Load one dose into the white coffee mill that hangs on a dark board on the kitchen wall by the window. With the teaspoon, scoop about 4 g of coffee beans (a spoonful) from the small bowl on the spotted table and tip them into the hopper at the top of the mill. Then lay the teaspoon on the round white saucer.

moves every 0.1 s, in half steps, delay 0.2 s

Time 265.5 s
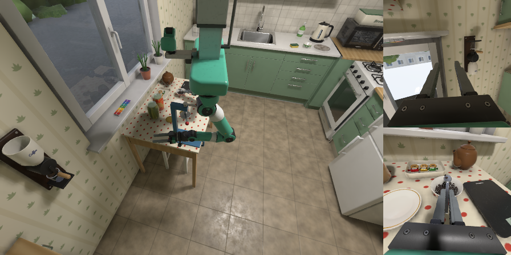C547 R484772628423536553557500582008e529723541 L438719427401510499501500400038e561713429

R503492489471502471500
R505490488465504466500
R507490490463504465500
R509492489460506464500
R509492489460506464500
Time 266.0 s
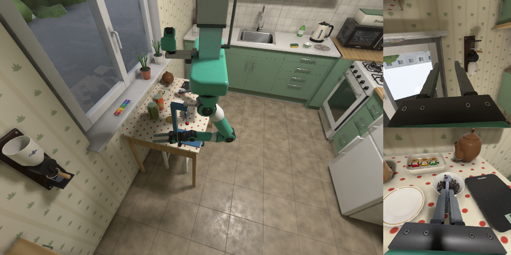C547 R484771626428549548557503582008e529723538 L438719427401510499501500400038e561713429

R509492489460506464500
R507492490460506464500
R504496493460508468500
R501500496459512472500
R496504501457516479500
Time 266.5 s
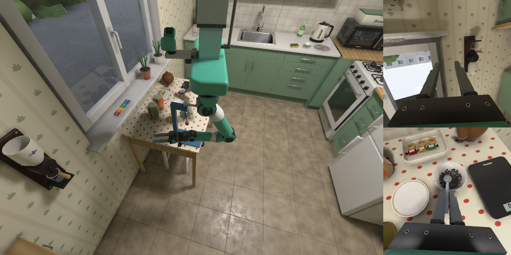C547 R486770624445577533561510578008e527722544 L438719427401510499501500400038e561713429

R491510505458520485500
R486512510
R485516513486508496500
R483516513508494500500
R485516515524484504500
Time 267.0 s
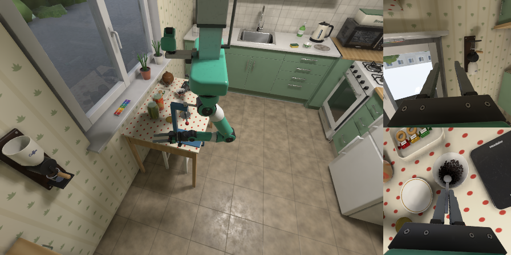C547 R485771624459590515570520568008e523718556 L438719427401510499501500400038e561713429

R485514515537478506500
R490512515544476508500
R495506512544478508500
R503498510541480507500
R510488505531486508500
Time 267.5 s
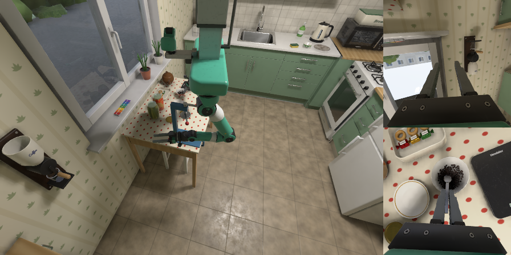C547 R482774627456587523564513576008e523719554 L438719427401510499501500400038e561713429

R519480501
R527478500501500502500
R534478501484508496500
R534484503469514492500
R531488506460520493500
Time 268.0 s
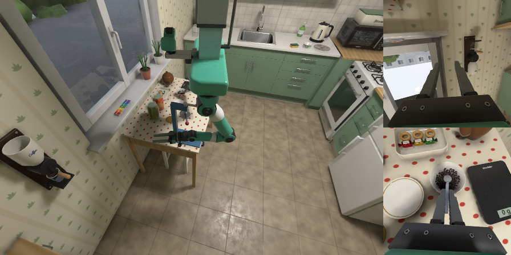C547 R484772628450580534557500582008e525721547 L438719427401510499501500400038e561713429

R521496507456524492500
R507504510456526492500
R497510511462522492500
R486514510472516496500
R484516509493504498500
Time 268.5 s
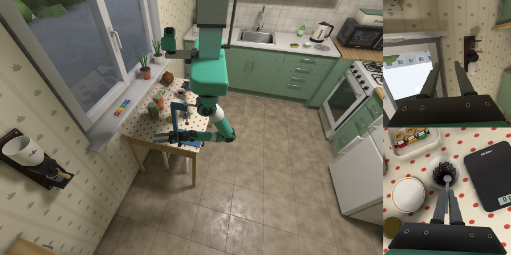C547 R489770628457588521567515573008e525718557 L438719427401510499501500400038e561713429

R481516507513492502500
R479516506530482504500
R478514502540476507500
R481510499543476506500
R485504498544478508500
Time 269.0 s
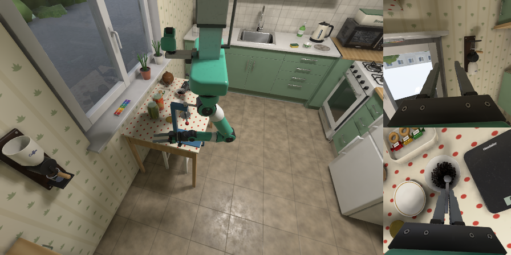C547 R486773630459589517569518570008e523716561 L438719427401510499501500400038e561713429

R493494491538482508500
R503484489529488508500
R510478485514494504500
R518478482500500500500
R521480479484506496500
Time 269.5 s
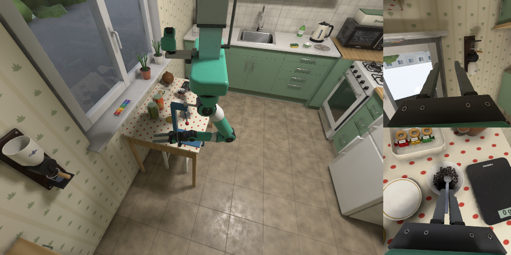C547 R484773630451581533558501582008e525720550 L438719427401510499501500400038e561713429

R524484481471514494500
R517490487462518492500
R509498493456522492500
R498504501456524492500
R493510506458526491500
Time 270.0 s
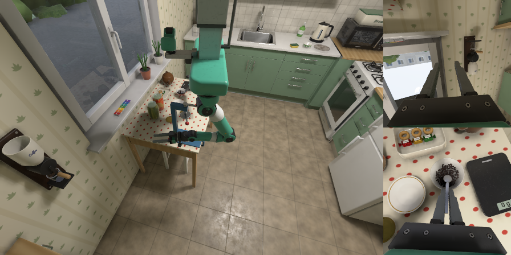C547 R487770626453583530560505580008e525721549 L438719427401510499501500400038e561713429

R490512507469520494500
R486514510
R484514509498500501500
R484514509513492502500
R484512509524486504500
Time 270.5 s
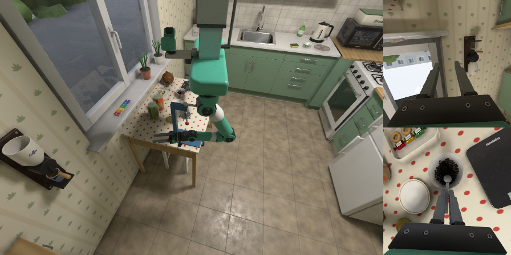C547 R486771627460591513572522566008e522716560 L438719427401510499501500400038e561713429

R486512508531482506500
R486510508533480507500
R488508508535480507500
R493506504536484510500
R498508501536486517500
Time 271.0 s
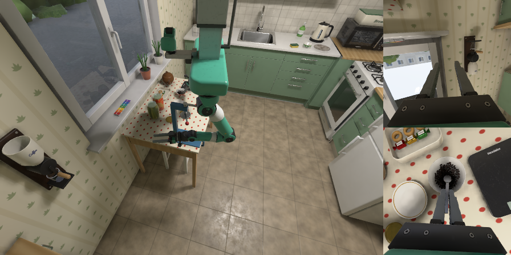C547 R484774628457588521566515574008e523718557 L438719427401510499501500400038e561713429

R507510496538490522500
R512512492537492527500
R512510492529496523500
hold
hold
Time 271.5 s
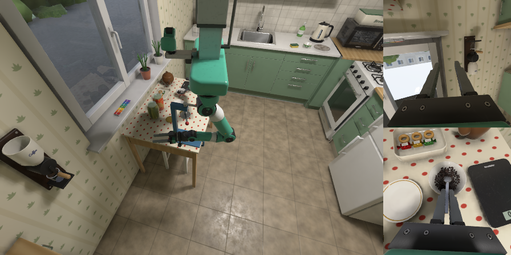C547 R483775629447578534558504581008e526721547 L438719427401510499501500400038e561713429

hold
hold
hold
hold
R505506494508498512500
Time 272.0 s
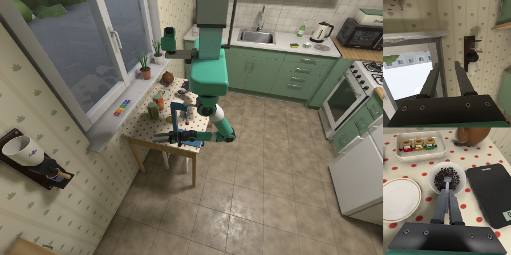C547 R484776628441569541557500582008e527722543 L438719427401510499501500400038e561713429

R510512491515498523500
R514516490519498530500
R514514492518500528500
R510508497514500519500
hold
